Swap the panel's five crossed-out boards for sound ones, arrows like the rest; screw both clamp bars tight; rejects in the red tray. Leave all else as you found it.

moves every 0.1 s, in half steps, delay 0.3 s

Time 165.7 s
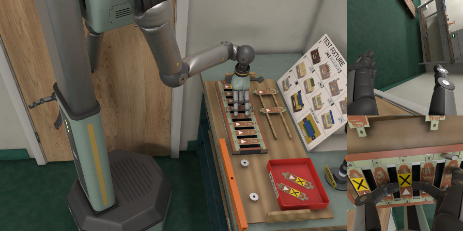C545 R577755529501600496508496400024t500479628i523597634m500520630r477597634e508688488 L361796540435547440438422507126t500576645i523426647m500426647r477426647e429692575

R498474500i500493504r500496503
R501468496i500493504r500497502
R505456487500502500500i500493504r500497502
R512448472502506500500i500493504r500499501e528494444
R526460436500512502500
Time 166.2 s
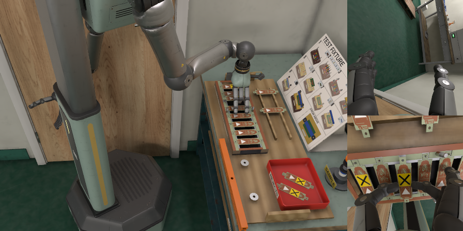C545 R577749529501600495508495400023t500479629i523587641m500519631r477590640e513688483 L361796540435547440438422507126t500576645i523426647m500426647r477426647e429692575

R541476402498518502500i500496502
R550490388498520500500
R551498380498522500500
R552500376496522501500
R551498380496522501500
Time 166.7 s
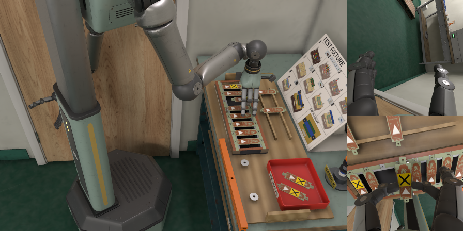C545 R586741510500600494495494400023t500479629i523579645m500519631r477588641e518686468 L361796540435547440438422507126t500576645i523426647m500426647r477426647e429692575

R554498378496522499500
R551500380496522499500
R551500380494522501500
R551498382494522501500
R551498380494522499500
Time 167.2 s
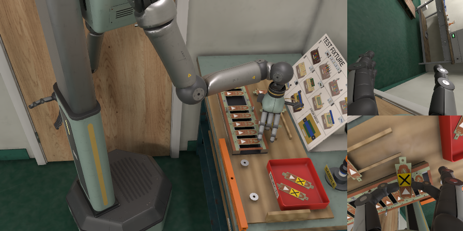C545 R601742475497600492474492404023t500479629i523579645m500519631r477588641e523684464 L361796540435547440438422507126t500576645i523426647m500426647r477426647e429692575

R551498380496522499500
R549500383496520501500
R545504393494518501500
R532512425494514499500
R519516457496508499500
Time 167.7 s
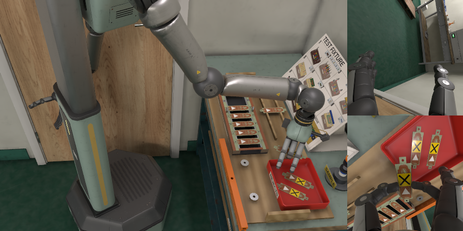C545 R616742442493599490455488411023t500479629i523579645m500519631r477588641e538675464 L361796540435547440438422507126t500576645i523426647m500426647r477426647e429692575

R508510483
R501500494
hold
hold
hold
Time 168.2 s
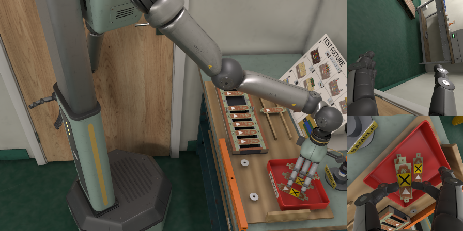C545 R621746431492599488449485415023t500479629i523579645m500519631r477588641e547668463 L361796540435547440438422507126t500576645i523426647m500426647r477426647e429692575

hold
R497498504
hold
hold
hold
R499512506
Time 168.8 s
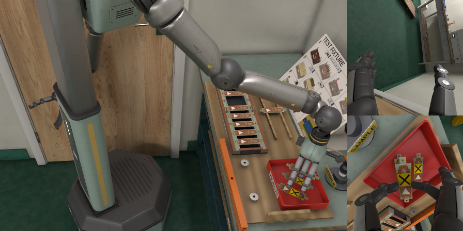C545 R621746431492599487449485415023t500479629i523579645m500519631r477588641e547668464 L361796540435547440438422507126t500576645i523426647m500426647r477426647e429692575

R498528508
R499544506
R499552504
R500544502
R498528502
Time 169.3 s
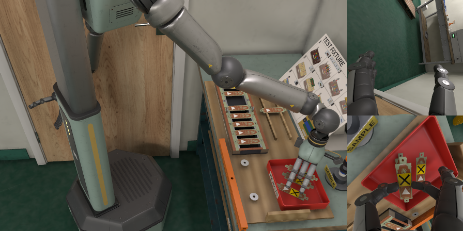C545 R621752432492599487449485415023t500479629i523579645m500519631r477588641e549666465 L361796540435547440438422507126t500576645i523426647m500426647r477426647e429692575

R498512502
hold
hold
hold
R496498499502502498500t500505498i500499500m500494498
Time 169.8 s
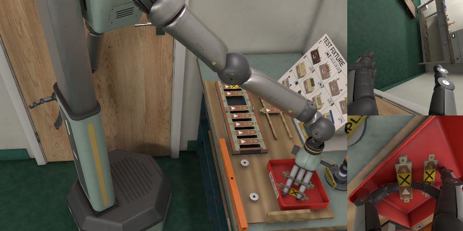C545 R621760432492599487449485415023t500479629i523579645m500519631r477588641e552663464 L361796540435547440438422507126t500576645i523426647m500426647r477426647e429692575

Rt500502499m500498499
R496498499503500496500t500499500i500501500m500501500r500501500
R498492502505500497500i500501500
R498474502505500497500t500498500m500501500
R498454502505498497500t500496500i500508496m500503500r500505497
R495442515505496497500t500494500i500514492m500506499r500510493
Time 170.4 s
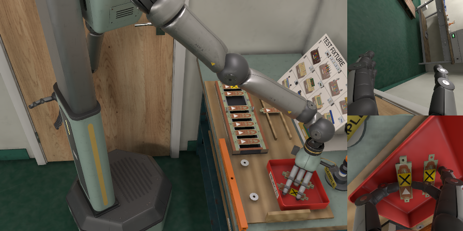C545 R621760432494599490448488415024t500479629i523579645m500520631r477587641e550665464 L361796540435547440438422507126t500576645i523426647m500426647r477426647e429692575

R495436534507494497500t500495500i500514492r500510492
R494454570507486497500i500512492
R491476602504478499500i500509493m500501500r500504497
R489494622502474500500i500508493r500507494
R492498627500474500500i500507494r500508493
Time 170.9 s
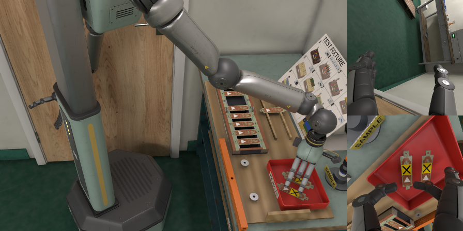C545 R621747437497600495451494413034t500473628i523592638m500525630r477596635e543672468 L361796540435547440438422507126t500576645i523426647m500426647r477426647e429692575

R490502627500474500500i500507494r500504497
R489502624502474500500i500504496r500504496
R491502625502474500500r500503497e485508544
R491502625502474500500r500502498
R491502623502474500500
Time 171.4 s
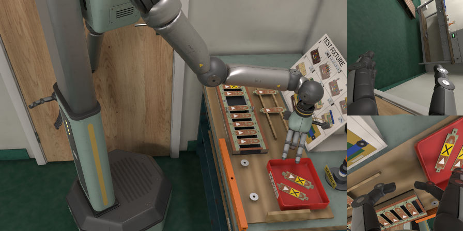C545 R619746471499600495474495404036t500472628i523602630m500526630r477600631e536677480 L361796540435547440438422507126t500576645i523426647m500426647r477426647e429692575

R491502621502474498500
R490508616502476498500
R491516600502480500500
R494524566502486500500
R496530530502492500500
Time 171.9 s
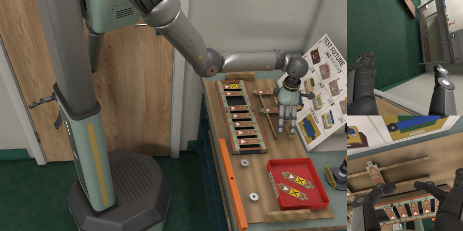C545 R617747505500600496499496400036t500472629i523602629m500526630r477603629e534676494 L361796540435547440438422507126t500576645i523426647m500426647r477426647e430692574

R496520507
R498504500
R500498498
R498498500
hold
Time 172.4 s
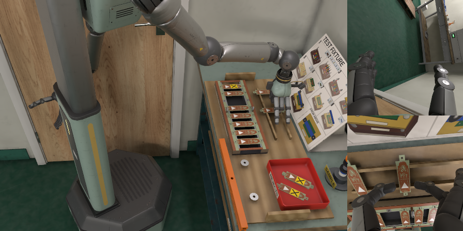C545 R616753518500600497508497400036t500472629i523602629m500526630r477603629e535673500 L361796540435547440438422507126t500576645i523426647m500426647r477426647e430692574

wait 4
R498498498
hold
hold
hold
R498510500
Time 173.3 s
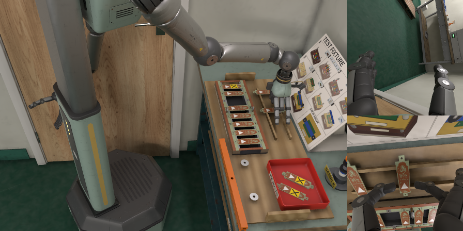C545 R616753518500600497508497400036t500472629i523602629m500526630r477603629e535673500 L361796540435547440438422507126t500576645i523426647m500426647r477426647e430692574

R498524502498502500500
R497524504
R500518502
R498510500
R498502500
hold
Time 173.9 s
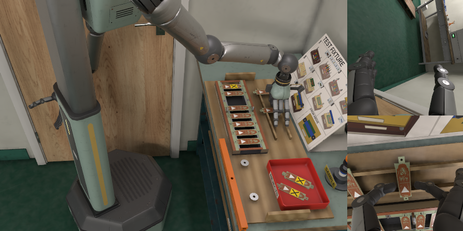C545 R616757518500600496507496400036t500472629i523602629m500526630r477603629e536672502 L361796540435547440438422507126t500576645i523426647m500426647r477426647e430692574

hold
Rt500502500m500498500
Rt500505500m500495500
hold
Rm500495500
Rt500503500m500495500
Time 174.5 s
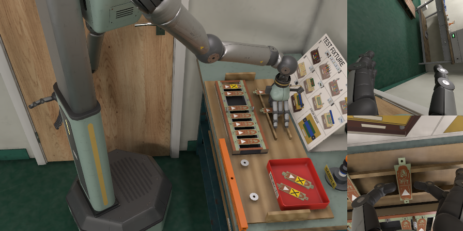C545 R616758518500600497507497400033t500474629i523602629m500524630r477603629e536672502 L361796540435547440438422507126t500576645i523426647m500426647r477426647e430692574

hold
Rt500501500m500500501
Rt500500499i500499501m500497498r500499501
R498498500t500501498i500496503m500495497r500494505
R498490498498500500500t500501499i500494505
R498480498496500499500t500503499i500494505m500495498r500494505
R498464498i500494504m500496499r500494505
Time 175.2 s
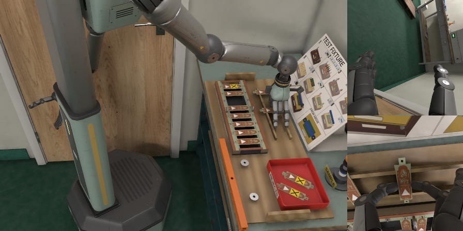C545 R616758518500600497507497400024t500477629i523602629m500519630r477602630e536672502 L361796540435547440438422507126t500576645i523426647m500426647r477426647e430692574

R496446499i500494505r500494505
R479438502500498500500t500504499i500494504m500495499r500494504
R455440509i500495504r500497502
R422460523498500500500i500493504
R395476531i500494504m500494498r500498501
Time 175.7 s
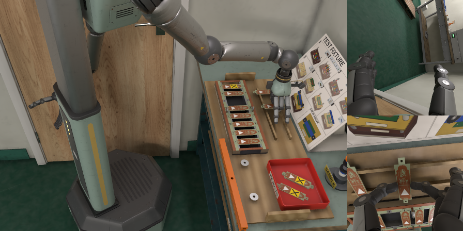C545 R615749518501600495507495400023t500477629i523593636m500518630r477593637e534675499 L361796540435547440438422507126t500576645i523426647m500426647r477426647e430692574

R382490535t500504499i500495503m500493497r500497502e454538427
R381502533i500494503r500496503e453532431
R399520526r500495503e451526461
R425536519500500502500i500495502r500497502e447522491
R456542513i500496502m500493497r500500499
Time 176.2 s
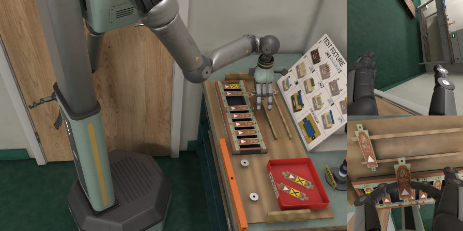C545 R591741526502600494508494400023t500477629i523585642m500518631r477589640e522685481 L361796540435547440438422507126t500576645i523426647m500426647r477426647e429692575

R483540505r500499500
R496522499
R498506498r500495503
hold
hold
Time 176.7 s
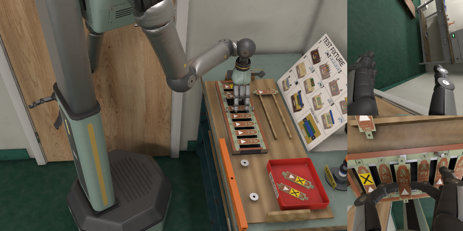C545 R577751530501600494508494401022t500477629i523579645m500518631r477585642e512688483 L361796540435547440438422507126t500576645i523426647m500426647r477426647e430692575

Rt500503498i500505498m500494497r500505497
Rr500505497
Ri500505498
Ri500505497r500505497
Ri500505497
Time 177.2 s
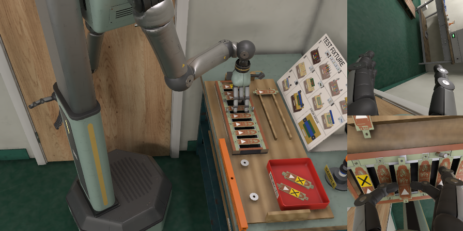C545 R577751529501600494508494401023t500477629i523581644m500518631r477583643e512688483 L361796540435547440438422507126t500576645i523426647m500426647r477426647e429692575

Ri500505497r500504497
Ri500505497r500504497
Ri500504497r500504497
hold
hold
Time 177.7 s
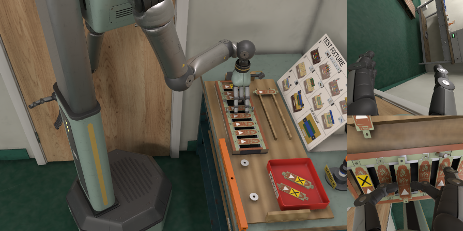C545 R577751529501600494508494401023t500477629i523588640m500518631r477589639e512688483 L361796540435547440438422507126t500576645i523426647m500426647r477426647e429692575

R499506496500498500500
R498512491
R497514493
R500510498
R500508500
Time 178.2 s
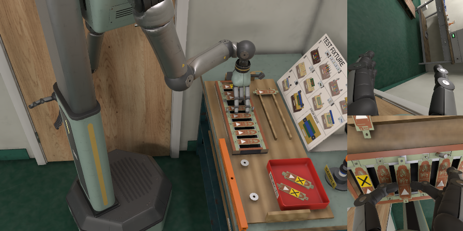C545 R577752529501600494509494401023t500477629i523591638m500518631r477593637e511688484 L361796540435547440438422507126t500576645i523426647m500426647r477426647e429692575

R498506500
R498502498
hold
hold
hold
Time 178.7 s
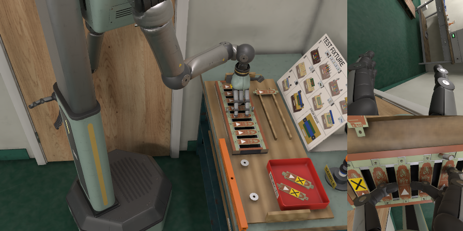C545 R577755529501600494509494401023t500477629i523592637m500518631r477593637e509689486 L361796540435547440438422507126t500576645i523426647m500426647r477426647e430692575

R498500500502500500500t500502499i500502499m500497498r500502498
R498500500504500501500t500500501i500499500m500499500r500499500
R498500500506500501500t500499500i500499500m500501500r500499500
R498498500r500499501
R498494500504500499500t500498500m500502500
R500488502t500498500i500499501m500502500
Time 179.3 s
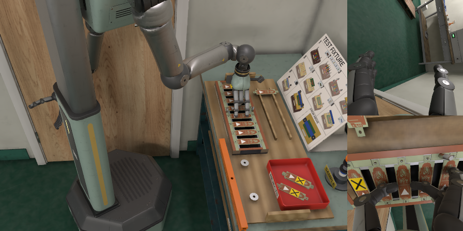C545 R577755529500600496509496400023t500477629i523593636m500518631r477593636e508689487 L361796540435547440438422507126t500576645i523426647m500426647r477426647e429692575

R497480516t500495500i500498502m500506500r500500501
R496474538502500500500i500504498m500507500r500505497
R493482574t500497500i500508495r500507495
R492492598t500499500i500508494r500506495
R492498588i500506495r500505496
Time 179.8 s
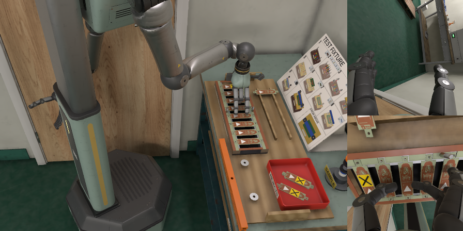C545 R577751533501600498509498400032t500473629i523593637m500523631r477595636e510688487 L361796540435547440438422507126t500576645i523426647m500426647r477426647e430692575

R494498560r500503497
R494498527r500502498
hold
Rr500501499
R500500498
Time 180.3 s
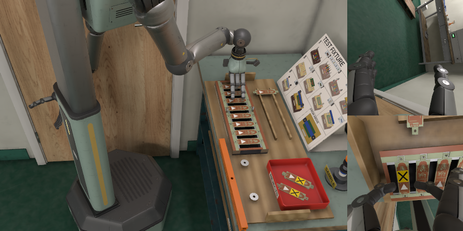C545 R575750552500600498509498400036t500472629i523599633m500526631r477601630e512684501 L361796540435547440438422507126t500576645i523426647m500426647r477426647e430692575

Ri500504496
hold
hold
hold
R498508498498502500500
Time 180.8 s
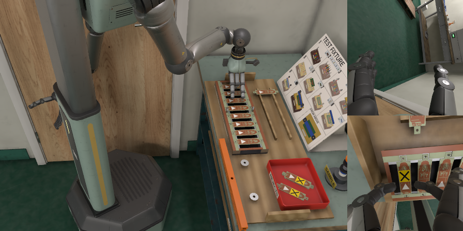C545 R575750552500600498509498400036t500472629i523599632m500526631r477602629e512684501 L361796540435547440438422507126t500576645i523426647m500426647r477426647e430692575

R498520498
R498522500498500500500
R498518500498500500500
R500508500
R498504498
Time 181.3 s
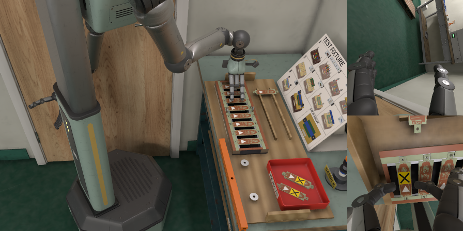C545 R575754552500600497508497400036t500472629i523599633m500526631r477602629e511684503 L361796540435547440438422507126t500576645i523426647m500426647r477426647e430692575

hold
Rt500499502
Rt500500502m500498500
Rt500504501m500494499
hold
Rm500495500
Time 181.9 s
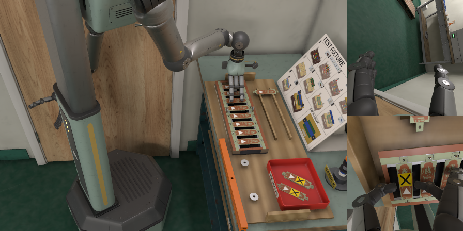C545 R575755552501600497508497400034t500474628i523599633m500526631r477602629e510684504 L361796540435547440438422507126t500576645i523426647m500426647r477426647e429692575

Rt500502501m500495500
Rt500502501m500500501
Rt500502501m500501500
Rt500503500m500501499
Rt500499500m500498499
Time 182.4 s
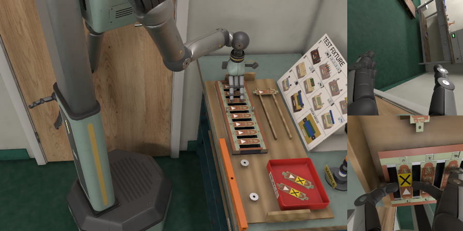C545 R575755552501600497508497400025t500478628i523599633m500520631r477602629e510684504 L361796540435547440438422507126t500576645i523426647m500426647r477426647e429692575

Rt500500499i500503497m500495498r500499501
Rt500502499i500500499m500492497r500494505
Rt500503499i500496503m500491496
Ri500495504r500494505
R498498498498500500500t500504498i500494504m500491496r500494505
R498492498496500501500i500494504r500494505
R498488498i500495504r500493505
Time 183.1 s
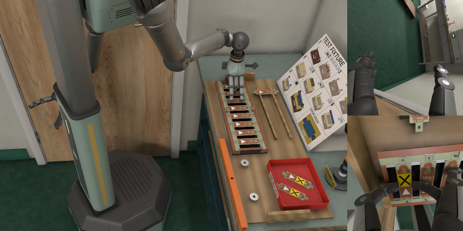C545 R575755552501600496508496400024t500479628i523596635m500520630r477597634e510684504 L361796540435547440438422507126t500576645i523426647m500426647r477426647e430692575

R498482498t500505498r500493504
R498474500
R500466498i500501499r500495503
R505456487502502500500m500492497r500493504
R510450473502504500500
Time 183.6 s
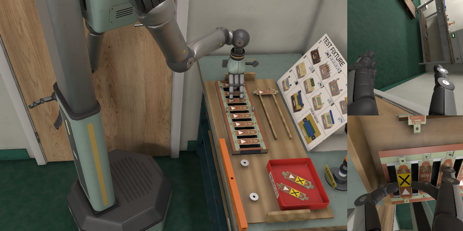C545 R575751552500600494508494400023t500478628i523588641m500519630r477587640e514683502 L361796540435547440438422507126t500576645i523426647m500426647r477426647e430692575

R522460441502508500500e528506432
R533476409500514500500e516510424
R540488388498516500500
R543496382498516502500
R543500380498518502500
